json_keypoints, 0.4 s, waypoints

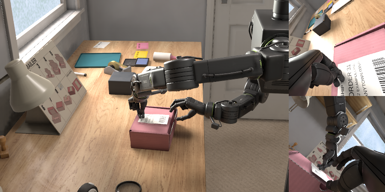R 402 1 853, 81 -10 -57, 57 -6 82, 31, tips 12 18 105, 20 61 105, 6 61 105, -8 34 55, -18 33 50. L 537 -11 831, -2 6 -100, -42 91 7, 0, tips 12 -54 96, 17 -33 101, 4 -30 98, -8 -36 47, -19 -35 43. Base. Camera 306 1399 1590, 14 -89 -43, -99 -14 -2
{"right": {"points": [304.2, 12.4, 922.0, 387.6, 2.3, 832.6, 416.4, -0.9, 874.2], "thumb": [12.4, 17.5, 104.9], "index": [19.9, 60.8, 105.5], "middle": [5.8, 61.1, 104.8], "ring": [-8.3, 33.6, 55.4], "little": [-18.1, 32.8, 50.1]}, "left": {"points": [539.7, -18.3, 950.8, 532.7, -1.8, 831.7, 541.1, -20.0, 830.4], "thumb": [12.1, -54.2, 95.6], "index": [17.4, -33.0, 101.2], "middle": [4.0, -29.5, 97.9], "ring": [-8.4, -36.5, 46.7], "little": [-18.7, -35.3, 43.1]}, "base": [0.0, 0.0, 0.000]}

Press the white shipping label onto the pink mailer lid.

{"right": {"points": [304.8, 11.3, 922.0, 388.5, 1.8, 832.8, 417.1, -1.7, 874.5], "thumb": [12.3, 17.8, 104.9], "index": [19.3, 60.4, 105.5], "ring": [-8.4, 34.1, 55.1], "little": [-18.0, 32.8, 50.1]}, "left": {"points": [540.4, -18.9, 950.9, 533.3, -2.2, 831.9, 541.6, -20.3, 830.5], "thumb": [16.6, -65.9, 86.9], "index": [14.9, -24.8, 96.7], "middle": [3.7, -27.3, 96.3], "ring": [-8.6, -35.7, 47.8], "little": [-18.4, -35.3, 43.2]}, "base": [0.0, 0.1, 0.000]}
